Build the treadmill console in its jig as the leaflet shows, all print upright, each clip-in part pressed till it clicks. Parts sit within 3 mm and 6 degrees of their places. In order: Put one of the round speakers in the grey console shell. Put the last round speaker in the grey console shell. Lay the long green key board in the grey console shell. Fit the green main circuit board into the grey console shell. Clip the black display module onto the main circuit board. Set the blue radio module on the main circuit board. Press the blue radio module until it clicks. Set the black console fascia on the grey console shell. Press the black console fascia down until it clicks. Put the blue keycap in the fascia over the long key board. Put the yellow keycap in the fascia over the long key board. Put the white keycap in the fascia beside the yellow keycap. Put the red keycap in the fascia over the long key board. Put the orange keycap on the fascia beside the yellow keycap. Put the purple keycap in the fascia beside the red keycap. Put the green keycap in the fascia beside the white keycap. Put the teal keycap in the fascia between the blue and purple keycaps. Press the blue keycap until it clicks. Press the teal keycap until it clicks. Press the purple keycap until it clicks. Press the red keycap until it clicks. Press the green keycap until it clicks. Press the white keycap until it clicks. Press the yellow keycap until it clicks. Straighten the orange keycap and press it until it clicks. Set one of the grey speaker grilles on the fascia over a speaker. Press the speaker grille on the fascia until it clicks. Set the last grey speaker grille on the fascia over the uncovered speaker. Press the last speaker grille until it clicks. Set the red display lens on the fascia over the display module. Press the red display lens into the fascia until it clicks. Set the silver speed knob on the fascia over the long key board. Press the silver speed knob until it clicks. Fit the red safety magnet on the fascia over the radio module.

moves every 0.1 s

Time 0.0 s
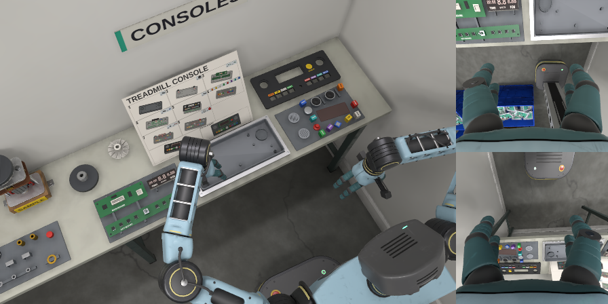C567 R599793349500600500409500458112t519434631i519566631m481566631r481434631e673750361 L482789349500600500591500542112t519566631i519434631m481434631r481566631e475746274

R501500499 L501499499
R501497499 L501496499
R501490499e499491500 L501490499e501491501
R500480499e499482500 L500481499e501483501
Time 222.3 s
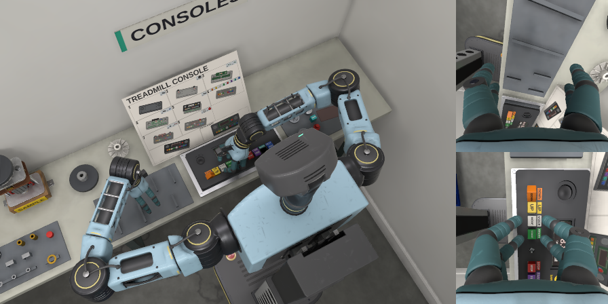C567 R502835382467593482452500588029t519478631i519523631m481522631r481478631e590772417 L429826351500600500431500573112t519566631i519434631m481434631r481566631e422760275

R540475523500478500500e541480502
R558485535500469500500
R568493541500463500500t500499500i500501500m500501500r500498500
R573498543500460500500
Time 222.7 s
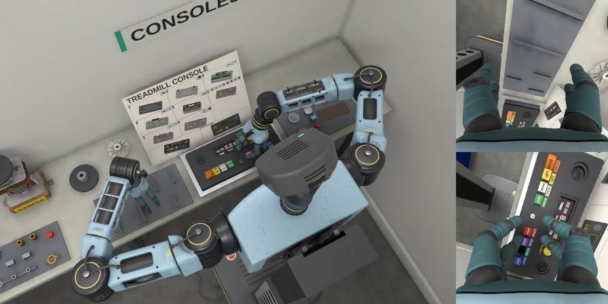C567 R521830393475593472424499565030t519477631i519523631m481522631r481477631e608766416 L430826351500600500431500573112t519566631i519434631m481434631r481566631e422760275

R574500544500459499500r500499500
R575501544500459499500m500501500
R575501544499459499500e533491486
R575500543500458499500
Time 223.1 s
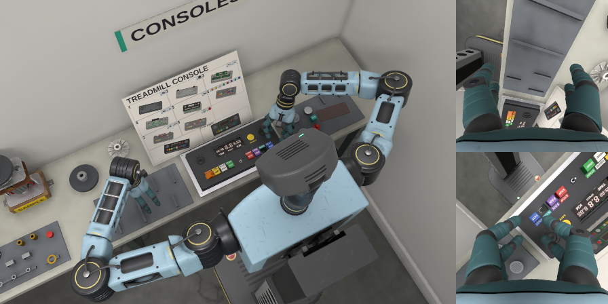C567 R544830406488593464404499528031t519477631i519524631m481523631r481477631e624764411 L430826351500600500431500573112t519566631i519434631m481434631r481566631e422760275

R574500543500458499500
R573500543500459498500
R571501541500461498500
R564505536501465498500
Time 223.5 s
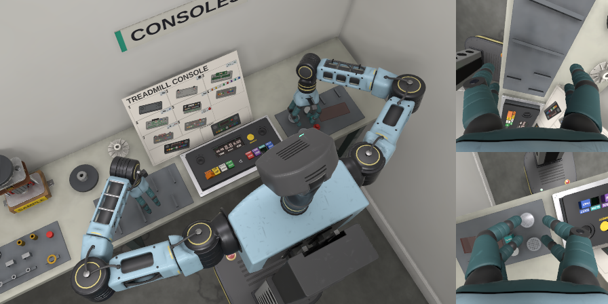C567 R572830423508593463403499474031t519477631i519524631m481523631r481477631e632762406 L430826351500600500431500573112t519566631i519434631m481434631r481566631e422760275

R554512530501471499500
R537523520501480499500
R522530512500488499500
R509530505e494504504
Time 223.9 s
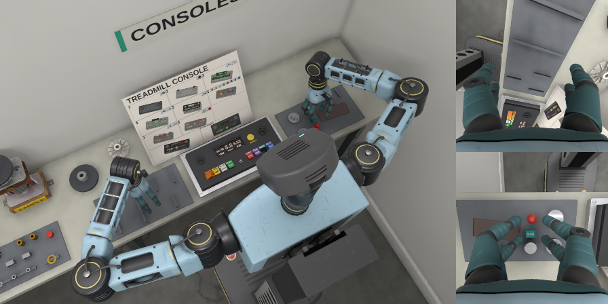C567 R584838430517593466412499453031t519477631i519524631m481523631r481477631e634764404 L430826351500600500431500573112t519566631i519434631m481434631r481566631e422760275

R503523501
R501513499
R501505499
hold
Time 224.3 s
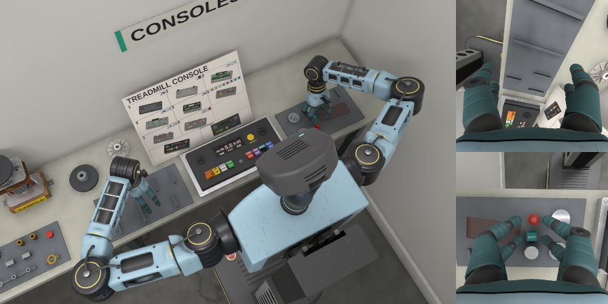C567 R585842430518593467412499452031t519477631i519524631m481523631r481477631e632764405 L430826351500600500431500573112t519566631i519434631m481434631r481566631e422760275

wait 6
R500500499
hold
hold
R500505499
R499511499501500499500
